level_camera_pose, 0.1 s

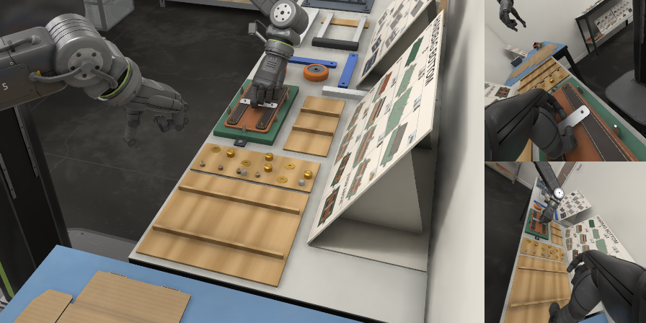R -132 457 659, 0 100 1, 81 -1 59, 39, tips 13 4 97, 13 74 98, 5 37 63, -8 34 55, -18 33 50. L 24 642 1046, -14 99 5, 34 1 94, 8, tips 15 -24 91, 15 -52 92, 6 -38 52, -8 -35 47, -18 -35 43. Base. Camera 663, -1 61 79, 100 2 0
R467614415500600501581499559039t500500500i500500500m500500500r500500500l500500500 L506660512486599505534501594008t500500500i500500500m500500500r500500500l500500500 B500500500

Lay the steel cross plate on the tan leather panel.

Rt500499500i501500500 L506660512486599505534501594000t500498499i501502499r500501500
